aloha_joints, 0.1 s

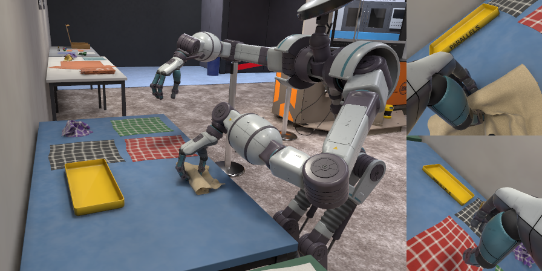R joints 108 84 -75 126 77 -57 26, 625 -352 1094, 9 4 -100, 94 34 10, 49, tips 21 23 154, 30 93 155, 6 93 155. L joints 81 34 -74 122 27 -92 77, 627 -2 873, 0 -1 -100, -100 2 0, 31, tips 21 -30 154, 30 -81 155, 6 -82 155. Torso joints 453. Base. Camera 1045 1103 1433, -36 -87 -33, -93 37 4
[1.420, 0.597, -1.291, 2.137, 0.472, -1.613, 1.337, 0.26, 0.021, -0.030, 0.154, 0.030, -0.081, 0.155, 0.006, -0.082, 0.155, 1.878, 1.469, -1.302, 2.191, 1.339, -0.993, 0.454, 0.41, 0.021, 0.023, 0.154, 0.030, 0.093, 0.155, 0.006, 0.093, 0.155, 0.453, 0.000, 0.000, 0.000]

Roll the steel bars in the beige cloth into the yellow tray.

[1.420, 0.597, -1.291, 2.137, 0.472, -1.612, 1.338, 0.13, 0.025, -0.068, 0.142, 0.029, -0.057, 0.148, 0.007, -0.068, 0.150, 1.878, 1.469, -1.301, 2.191, 1.339, -0.993, 0.454, 0.41, 0.021, 0.023, 0.154, 0.030, 0.093, 0.155, 0.006, 0.093, 0.154, 0.453, 0.000, 0.000, 0.000]
